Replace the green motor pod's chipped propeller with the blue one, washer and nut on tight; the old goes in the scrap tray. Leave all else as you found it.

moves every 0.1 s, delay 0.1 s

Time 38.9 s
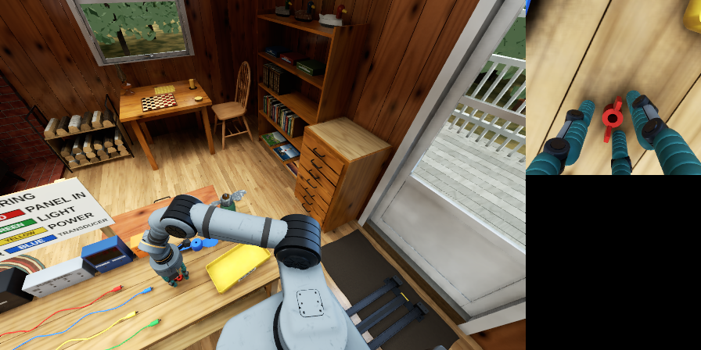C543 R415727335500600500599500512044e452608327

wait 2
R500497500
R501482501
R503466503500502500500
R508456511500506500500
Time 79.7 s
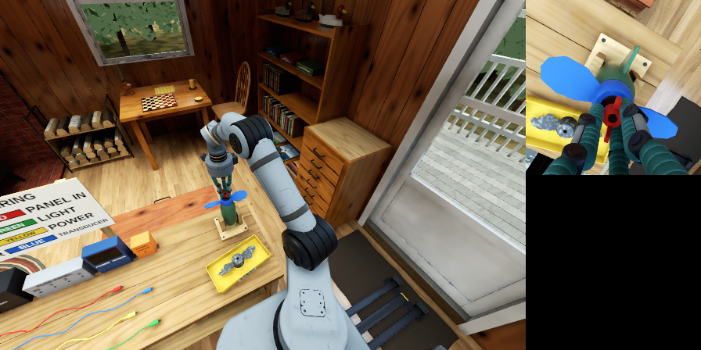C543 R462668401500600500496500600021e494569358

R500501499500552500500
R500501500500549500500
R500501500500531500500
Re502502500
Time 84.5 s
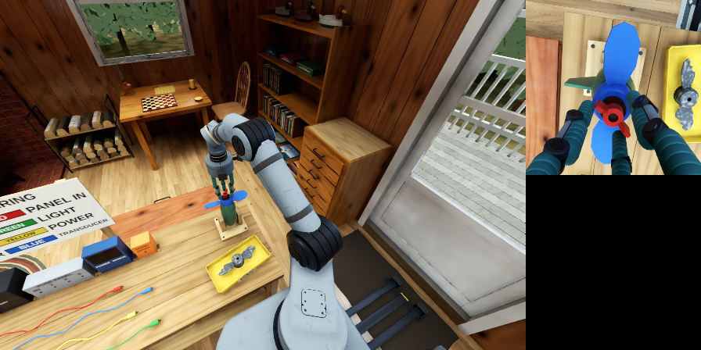C543 R462668401500600500597500476039e496571358

R500500500500520500500
R501500500500534500500
R501500500500548500500
R501500500500554500500e502503500
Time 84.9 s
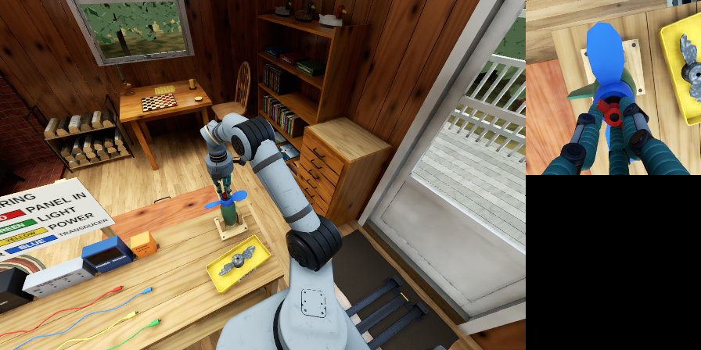C543 R462668401500600500585500447022e496570358

R501500500500556500492
R500500500500555501500
R500500500500555501500
R500500500500555501500
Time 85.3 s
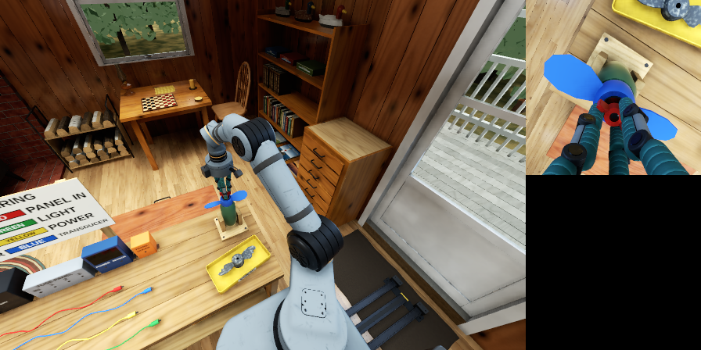C543 R462668401500600500508500400021e496571358

R500500500500555501500
R500500500500555501500
R500500500500555500500
R500500500500555500500
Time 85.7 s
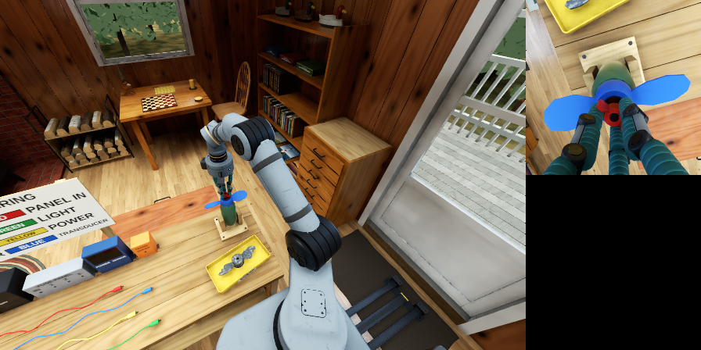C543 R462668401500600500431500428021e495570358

R500500501500555501500
R500500501500555500500
R500500501500555500500e501502500
R500500501500555500500
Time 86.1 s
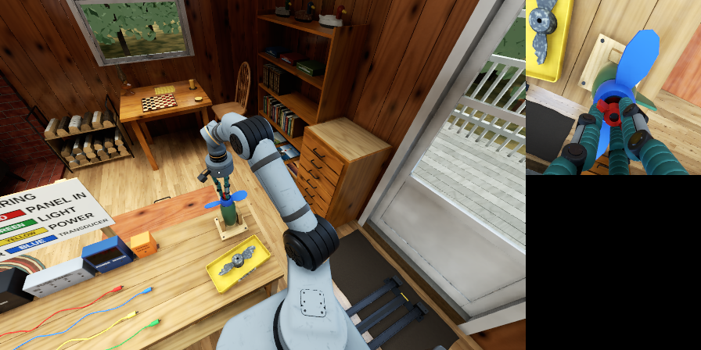C543 R462668401500600500400500503021e495570359

R500500501500555500500
R500500501500556500500
R500500502500555500500
R500500502500554500500
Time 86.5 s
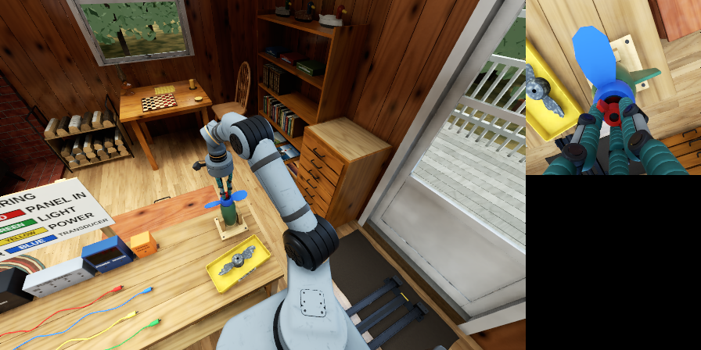C543 R462668401500600500435500576021e495570359

R500500502500555500500
R501500502500555500500
R501500502500555500500e502500500
R501500501500555500500
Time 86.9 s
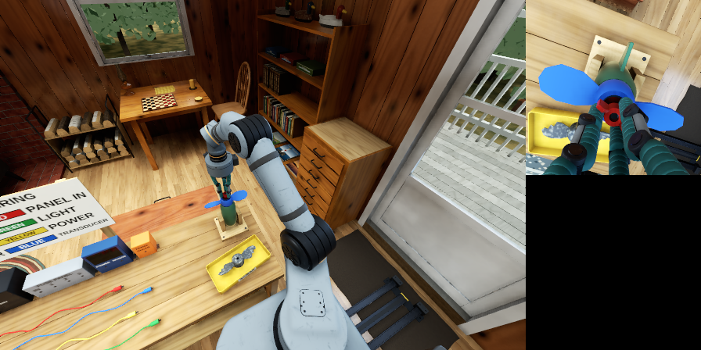C543 R462668401500600500513500599021e494569359

R501500501500552500500
R501500501500532500500
R501500501500511500500
hold
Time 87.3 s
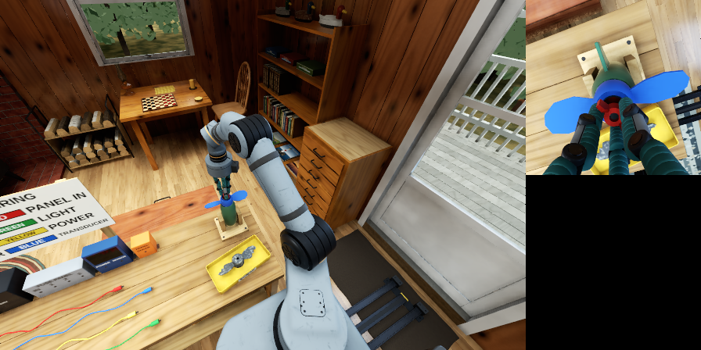C543 R462668401500600500566500575021e494569359

hold
R501500501500500500534
hold
R501500501500499500500
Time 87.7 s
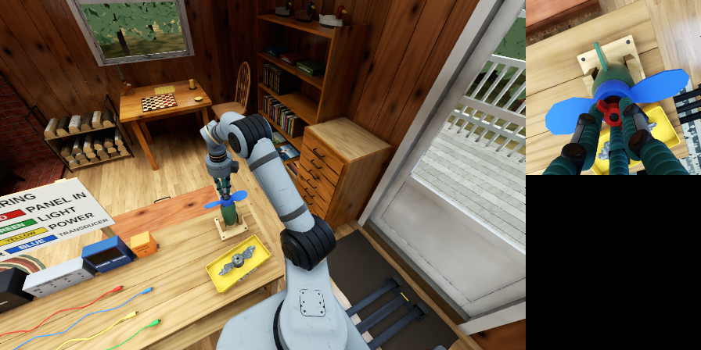C543 R461668401500600500567500574022e494569359

hold
hold
R500500499500498500500
R500500499500488500500
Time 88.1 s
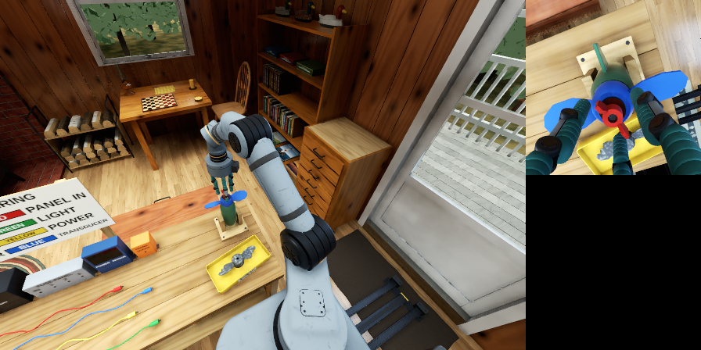C543 R462668401500600500566500575055e494569359

R500500500500476500500
R500500500500462500500
R500500500500451500500
R500500500500447500500
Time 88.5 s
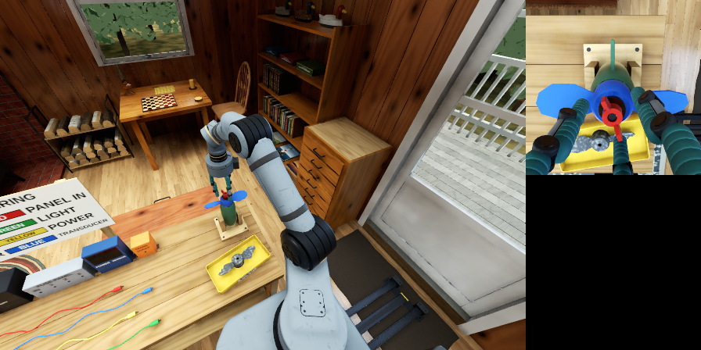C543 R462668401500600500527500596055e494569358

R500500500500446500500
R500500500500445500500e503503500
R500500500500445500500
R500500500500445500500
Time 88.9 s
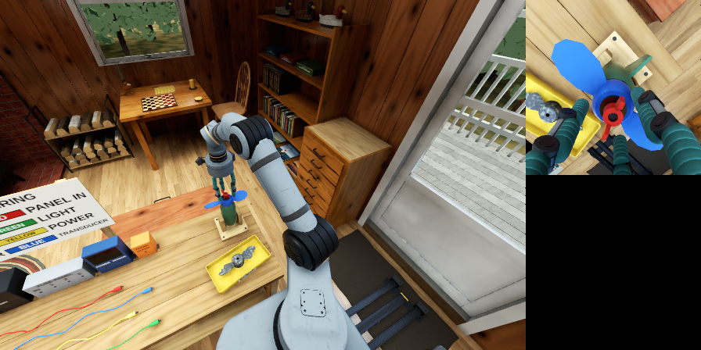C543 R462669401500600500447500585055e495570358

R500500500500445500500
R499500500500445500500
R500500500500446500500
R501500500500445500500
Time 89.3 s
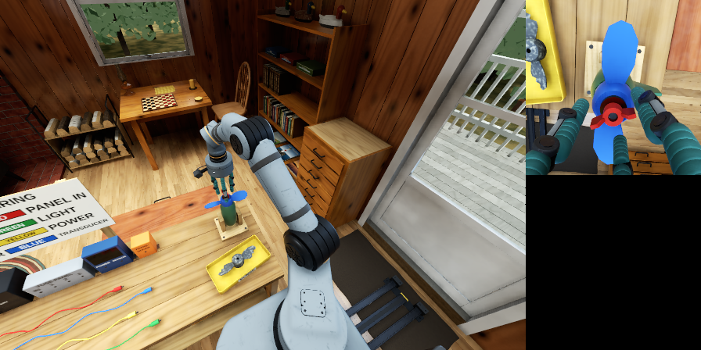C543 R462669401500600500402500517055e495570358

R501500500500445500500
R500500500500445500500
R499500500500446500500e502504500
R500500500500446500500
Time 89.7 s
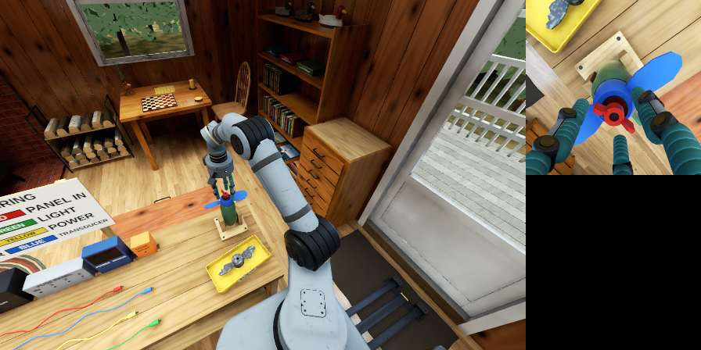C543 R462669401500600500421500439055e495570358

R501500500500445500500
R500500500500445500500
R499500500500445499500
R500500500500445499500
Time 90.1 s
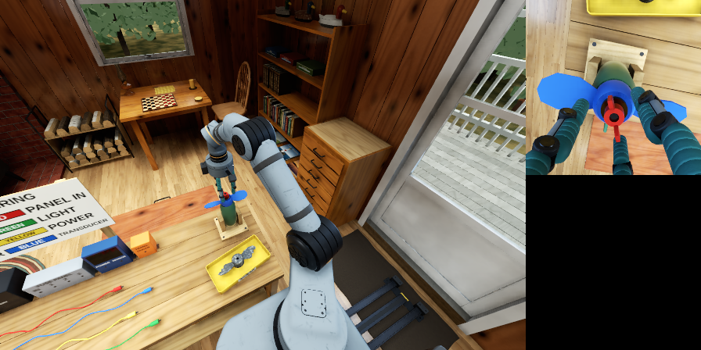C543 R462668401500600500493500400055e496570358

R500500500500446500500
R501500501500446500500
R500500500500446500500
R500500500500445499500
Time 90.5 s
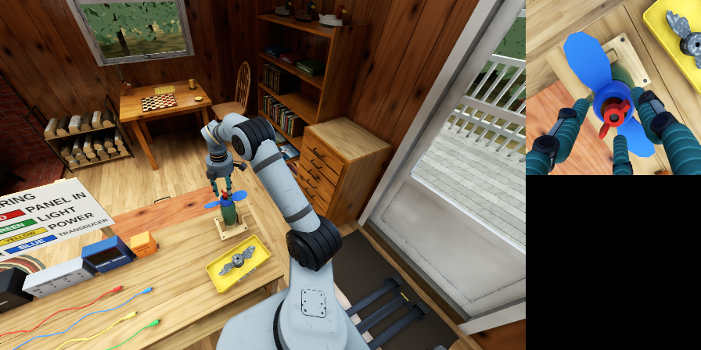C543 R462668401500600500569500428055e496570358

R500500500500449499500
R500500500500468500500
hold
hold
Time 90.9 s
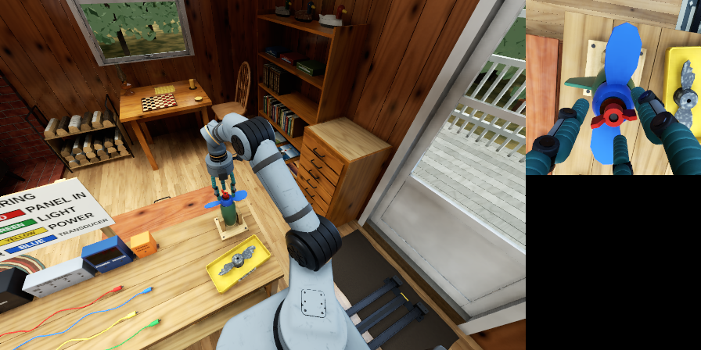C543 R462668401500600500598500480055e495570358

hold
R500500500500501500460
R500500500500502500460
R500500500500503500460
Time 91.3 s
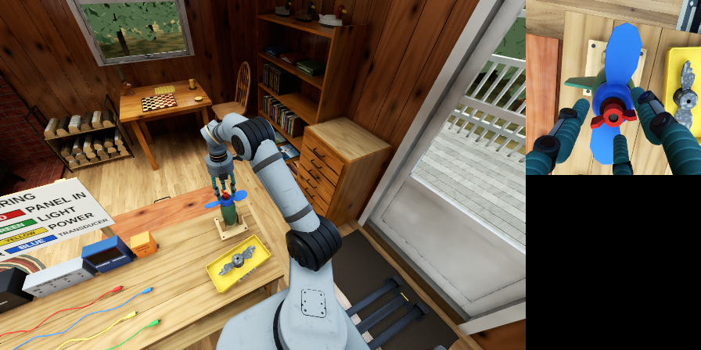C543 R462668401500600500598500479052e496570358

R500500500500505500500
R500500500500512500500e503504500
R500500500500520500500
R499500500500534500500
